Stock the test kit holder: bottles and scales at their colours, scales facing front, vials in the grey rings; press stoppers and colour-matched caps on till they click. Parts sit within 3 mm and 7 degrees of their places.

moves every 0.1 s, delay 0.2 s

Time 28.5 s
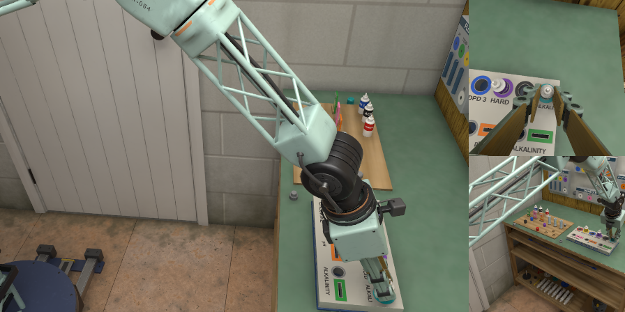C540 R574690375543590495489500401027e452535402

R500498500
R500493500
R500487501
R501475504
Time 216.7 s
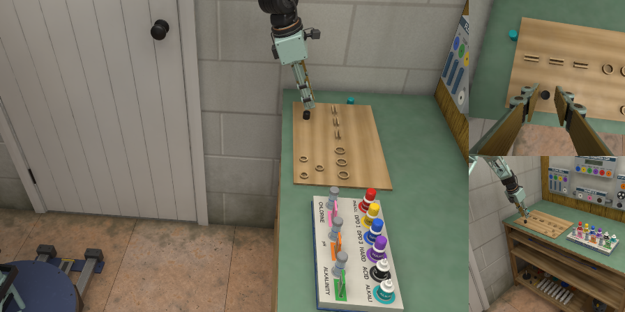C540 R558685544534594495489499401035e443537506

hold
hold
R500504500
R500510500
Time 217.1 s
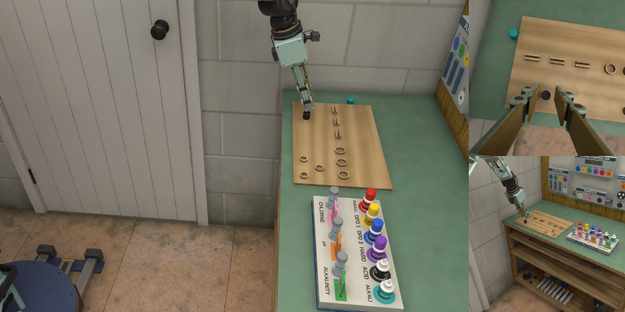C540 R558686544534594496490500401035e443537506

R500515500
R500516500
R500513500
R500509500
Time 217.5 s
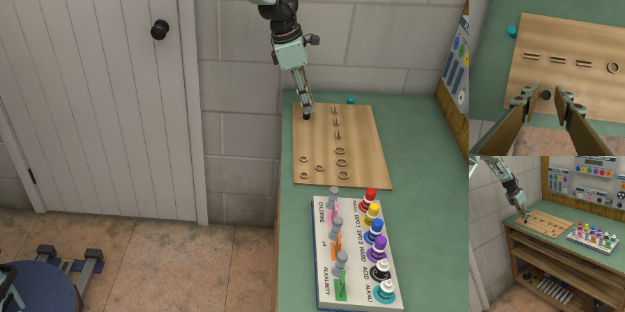C540 R558690544534594496489500401035e444540507

R500505500
R500503500
hold
hold
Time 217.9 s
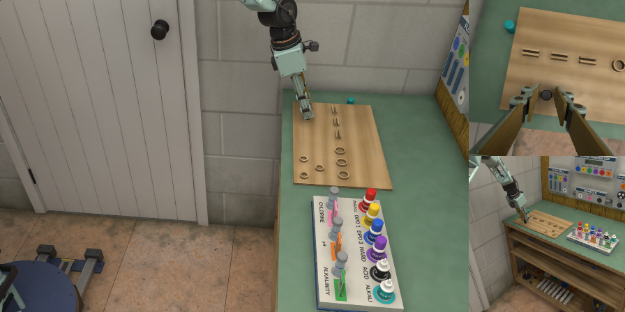C540 R558694544534594496490500401035e445543507

R500500500500500500465
hold
hold
hold
hold
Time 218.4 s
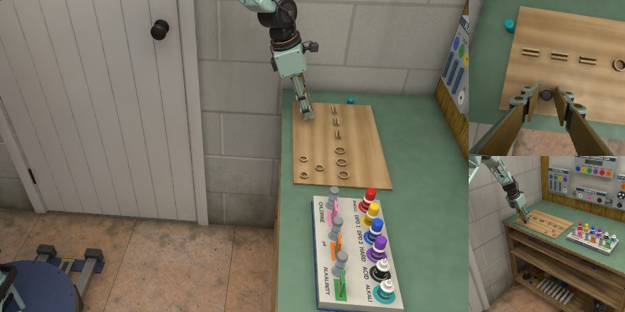C540 R558695544534594496490500401033e445543507

hold
R500497500
R500491500
R500480498
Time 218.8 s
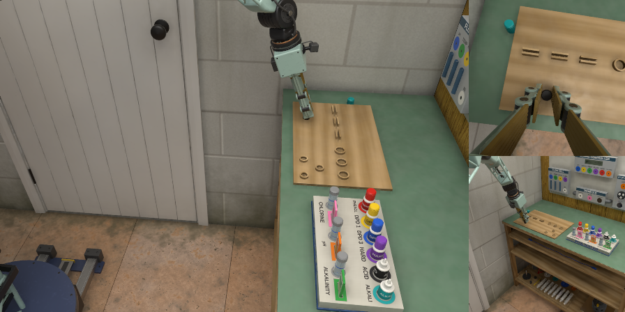C540 R558695544534594496490500401022e445543507

R500469495
R501463486500500501500
R503462475
R505468464
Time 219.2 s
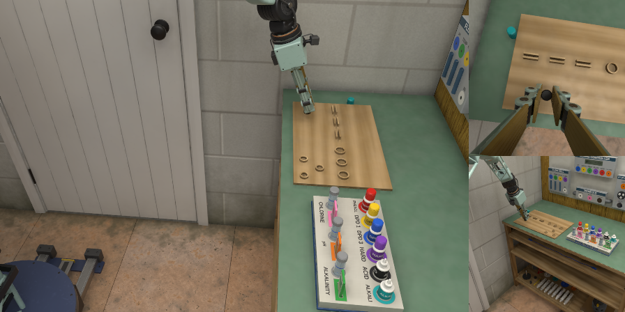C540 R558687543535593496490500401022e443536506

R505476455
R506486450
R507493447
R507497446
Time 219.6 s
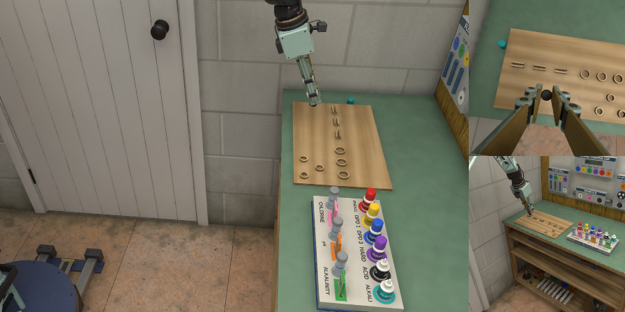C540 R560673528535594497490500401022e442524495

R506499446
R506499447
R506500446
R507501446
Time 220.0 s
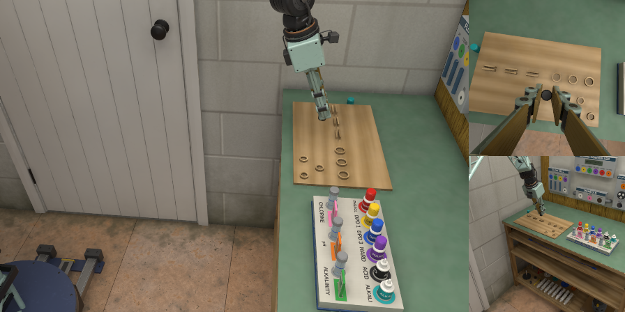C540 R563671505534594497490501401022e444519481

R507500446
R506500446
R506500446
R506499447
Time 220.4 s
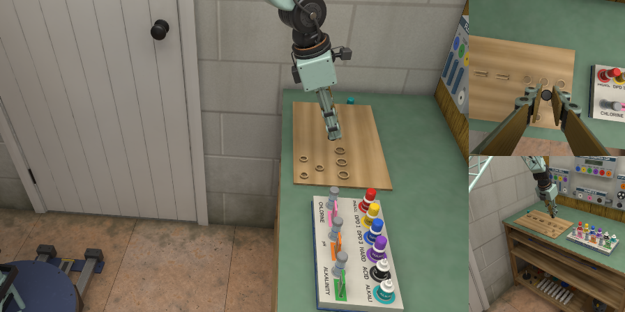C540 R566671481534594497490500401022e446517467

R507499447
R507500446
R506501445
R506500446
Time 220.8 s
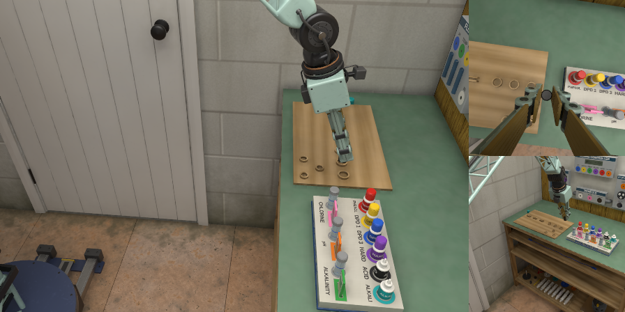C540 R569670457534594497490500401022e448517452

R506500447
R506500447
R506500446
R507500446
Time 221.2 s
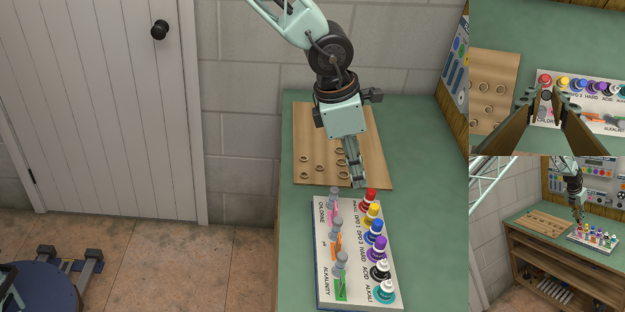C540 R572670434534594497490501401022e450519438

R507501446
R506502447
R506503448
R505505456
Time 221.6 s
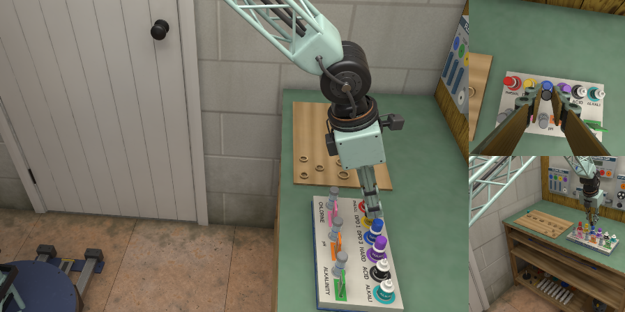C540 R575671410533594497490501401022e451523424

R504506466
R503506478
R502507489
R500505496
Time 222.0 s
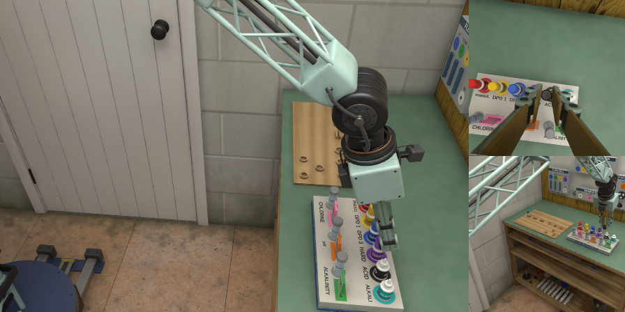C540 R577672390534594498490501401022e451529412

hold
R500500500
hold
hold
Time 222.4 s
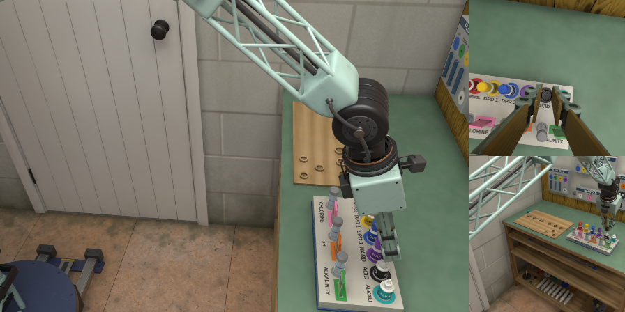C540 R577675387534594496490500401022e452530410

R501501500
R501504500
R501507500
R500509500
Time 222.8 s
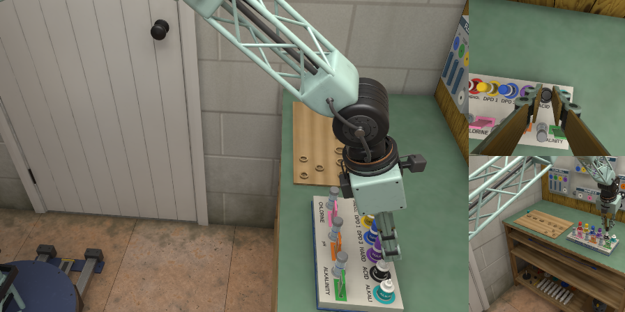C540 R577675387534594496490500401022e452531410

R500509500
R500509500
R499508500
R499507500
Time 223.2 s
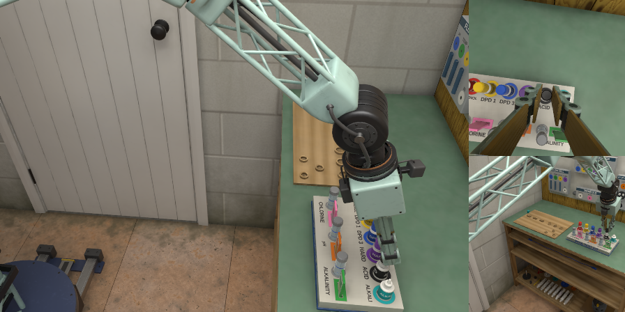C540 R578678387534594496490500401022e453533410

R500506500
R501505500500500500510
hold
hold
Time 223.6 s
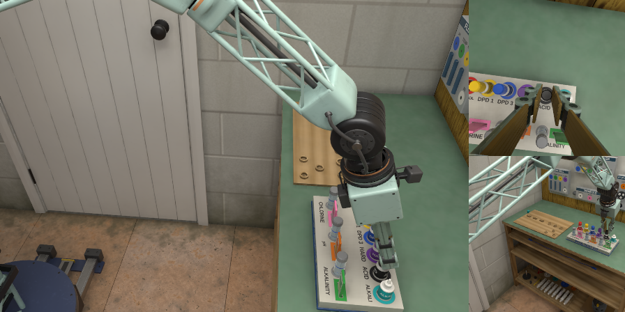C540 R578681387534594496490500401022e454535410

R500501500
R500498500
R500495500
R500491500
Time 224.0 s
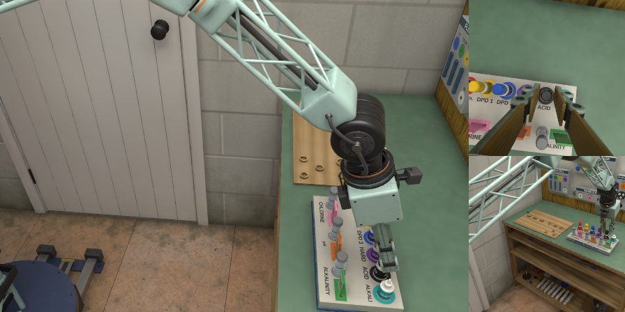C540 R578682387534594496490500401032e454535410

R500489500
R500491500500500501468
R502495500
R504498500
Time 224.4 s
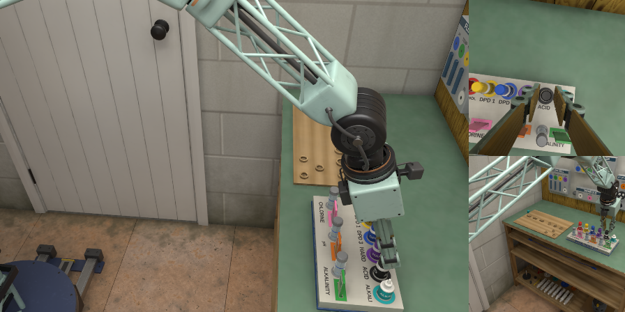C540 R578678387534594496490500401032e453533410

R504501499
R504501499
hold
hold
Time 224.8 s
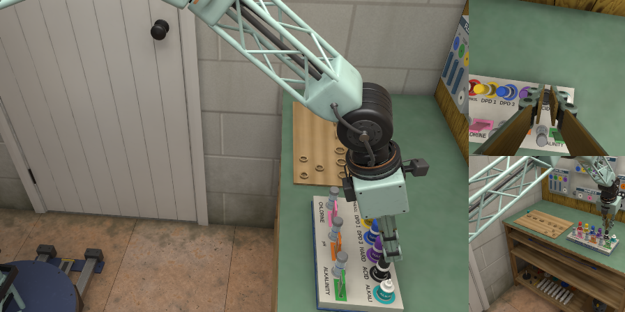C540 R579677387533594496490500401005e453534410

R500502500
R500504500
R500507500
R499510500
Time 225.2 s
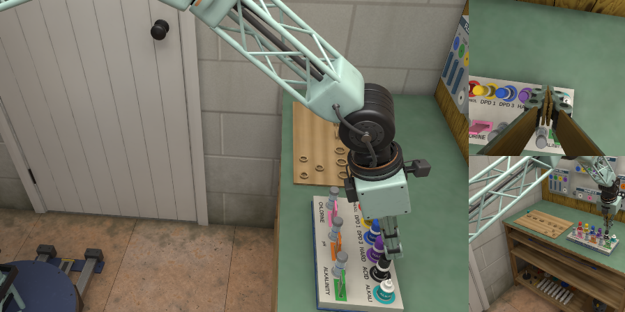C540 R579677387533594496490500401000e454535410

R499515500
R499519501
R499519501
hold
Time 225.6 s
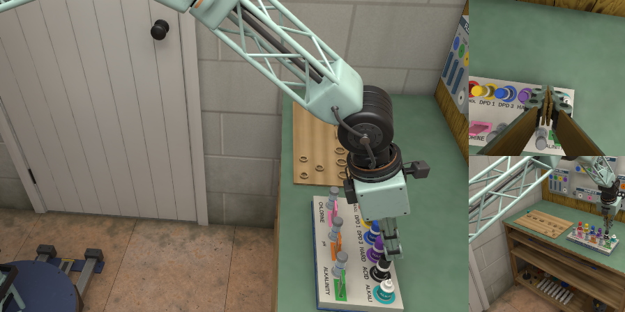C540 R580678387534594496490500401000e454535410

R499514500
R499508500
R499503500
R500498500
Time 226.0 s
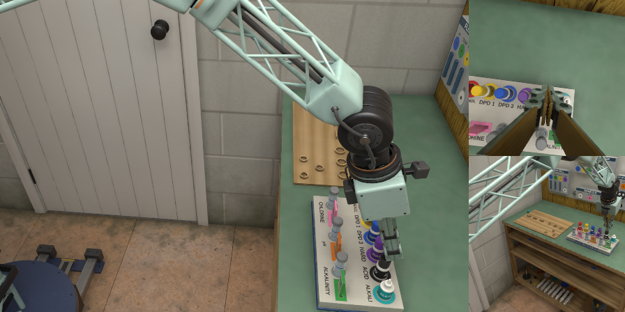C540 R580678387534594496490500401000e454535410

R500496500
R500496500500500500532
hold
R500500500
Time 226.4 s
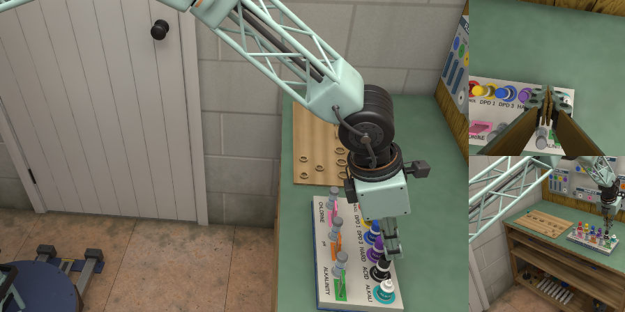C540 R580678387534594496490500401000e454534410

hold
hold
hold
hold
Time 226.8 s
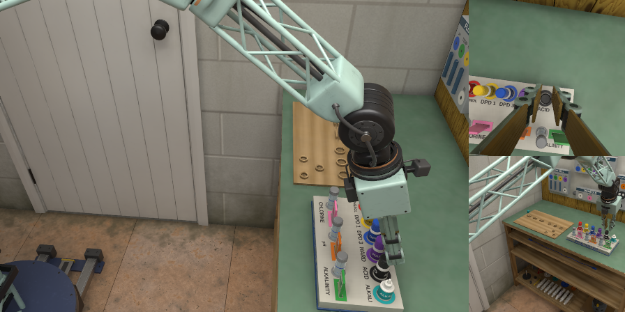C540 R579677387534594496490500401031e453534410

R496500500
R493501501
R495504501
R499509500
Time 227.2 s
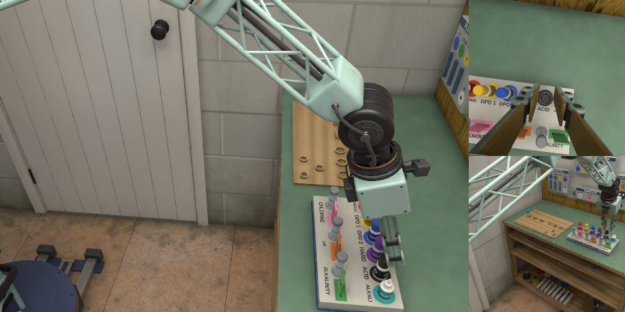C540 R579677387533594496490500401032e453533410

R500511500
R500507500
R500504500
R500503500
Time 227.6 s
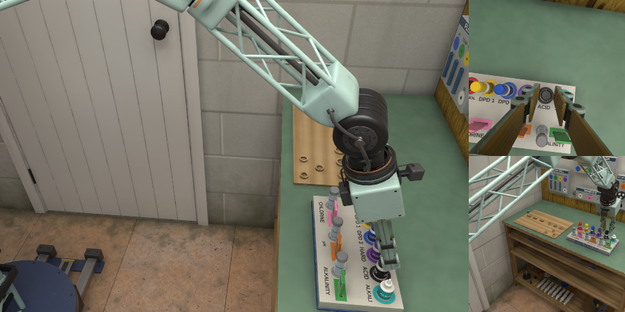C540 R578680387533594496490500401032e454534410

hold
R500500500500500500468
hold
hold
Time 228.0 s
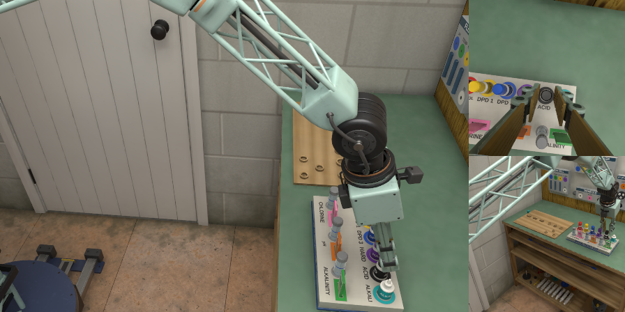C540 R578681387534594496490500401032e454535410

hold
hold
hold
hold
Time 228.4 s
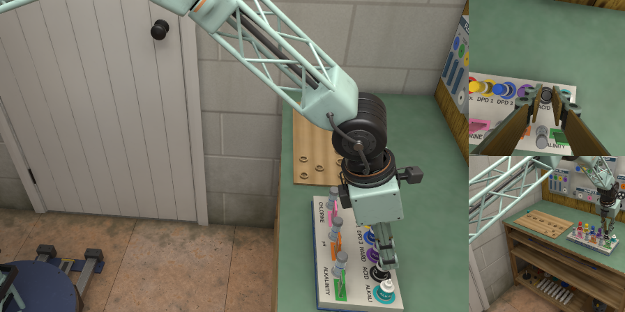C540 R578681387534594496490500401022e454535410

R500499500
R500498500
R500496500
R500495500
hold
R500498500
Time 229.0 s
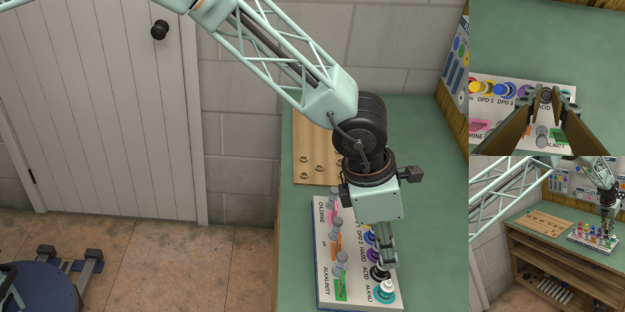C540 R578681387534594496490500401022e454535410

hold
hold
hold
hold
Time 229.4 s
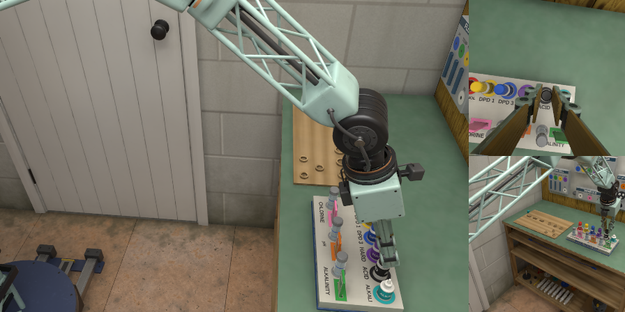C540 R578680387533594496490500401022e453534410

hold
R500502500
R500505500
R500506500
R500504500500500499510
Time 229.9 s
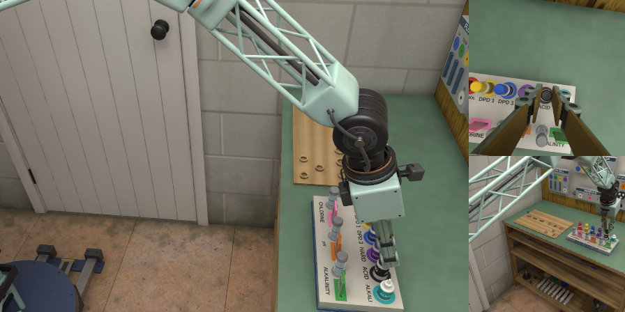C540 R578680387533594496490500401022e453534410

R500501500500500500508
hold
hold
R500499500
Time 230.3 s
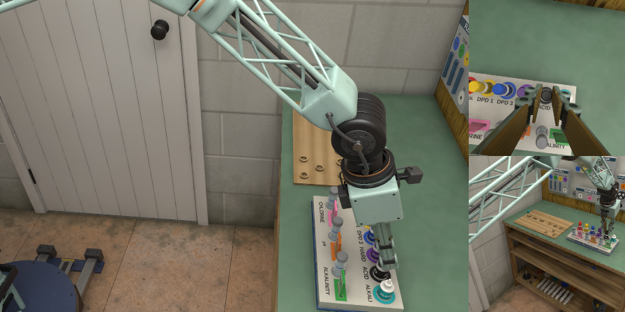C540 R578682387534594496490500401026e454535410

R500494500
R500488501
R500480505
R501479512
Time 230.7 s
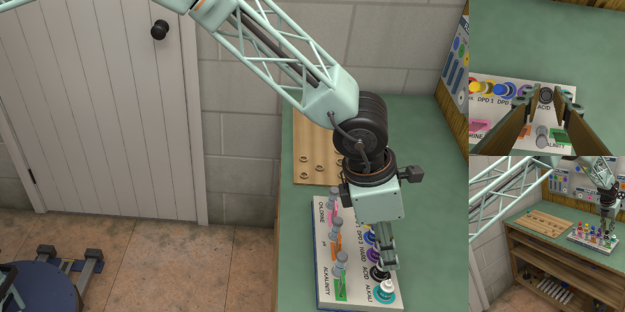C540 R578680387533594496490500401030e454535410

R503483526500499500500
R506488540
R507493550500498499500
R507497554501497499500
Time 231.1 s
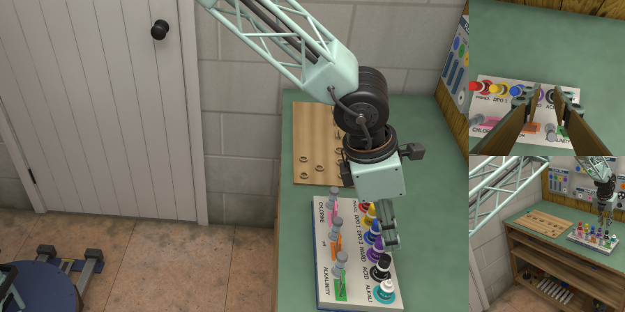C540 R578672395534594497490500400030e452529414

R507500555501496499500
R507501555501495498500
R507500555501495498500
R507499554502495498505
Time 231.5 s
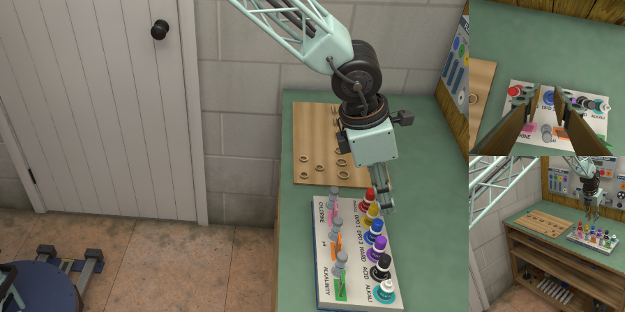C540 R582671419536593499495501400030e453527427

R507500555502494498500
R507500554502494497500
R507500554502494497500
R507500555502494497500
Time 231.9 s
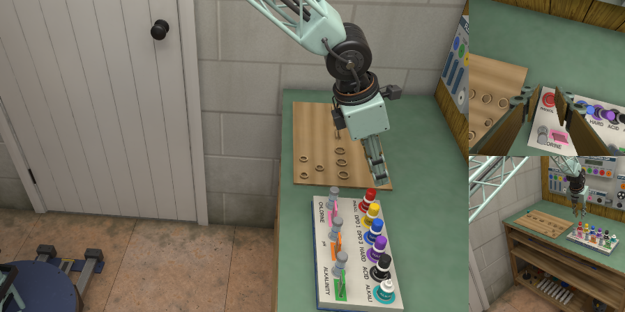C540 R584671443538592503503502400035e454527439

R507500555501493497500
R507500555501493497500
R507500555502494496500
R507500554502494496500
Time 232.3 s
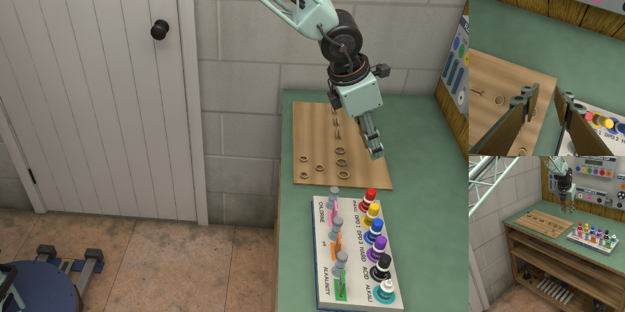C540 R587671468542591507513502401035e454529452

R507499554501493496500
R507500555501493496500
R507500555502494496500
R507500555502494496500
